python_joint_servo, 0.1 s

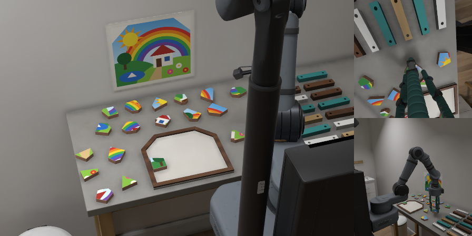R joints 4 15 21 128 -9 36 37, 488 -102 831, 0 0 -100, -91 -43 0, 51. Torso joints 675. Base. Camera -728 488 1947, 74 -19 -64, -27 -96 -2
arm.servo_j([0.067, 0.258, 0.364, 2.235, -0.159, 0.626, 0.645])
arm.gripper.move(0.051)
torso.move(0.675)
base.move(0.000, 0.000, 0.000)

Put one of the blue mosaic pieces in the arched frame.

arm.servo_j([0.025, 0.236, 0.292, 2.287, -0.166, 0.649, 0.633])
arm.gripper.move(0.042)
